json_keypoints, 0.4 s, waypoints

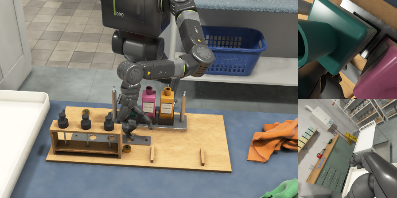R 498 -188 536, 83 53 -18, 50 -85 -17, 96, tips 15 -12 123, 21 106 124, 4 106 125, -13 107 122, -28 104 102. L 574 288 52, 13 69 -71, -24 71 66, 47, tips 15 -4 123, 14 -90 124, 6 -44 74, -10 -40 66, -22 -39 60. Base. Camera 1506 695 933, -75 -31 -59, -40 92 3
{"right": {"points": [398.1, -251.1, 557.3, 468.9, -138.7, 545.9, 527.0, -237.2, 526.2], "thumb": [14.9, -12.0, 123.1], "index": [21.1, 105.6, 124.2], "middle": [3.9, 106.3, 125.3], "ring": [-12.6, 106.7, 121.6], "little": [-28.2, 104.4, 102.2]}, "left": {"points": [558.2, 204.2, 137.0, 566.2, 311.6, 74.4, 582.5, 263.5, 30.1], "thumb": [15.3, -4.4, 123.2], "index": [14.5, -90.0, 123.7], "middle": [6.1, -43.6, 74.4], "ring": [-10.2, -40.3, 66.0], "little": [-21.8, -39.0, 59.8]}, "base": [0.0, 0.0, 0.000]}

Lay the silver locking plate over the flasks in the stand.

{"right": {"points": [397.7, -252.0, 557.2, 468.5, -139.7, 545.8, 526.6, -238.2, 526.3]}, "left": {"points": [539.9, 255.4, 136.3, 547.5, 362.4, 73.1, 563.4, 314.6, 29.3], "thumb": [14.7, -3.9, 123.2], "index": [15.2, -88.2, 124.3], "middle": [6.1, -43.9, 74.3], "ring": [-10.1, -40.0, 66.8], "little": [-21.4, -38.7, 60.0]}, "base": [0.1, 0.0, 0.000]}
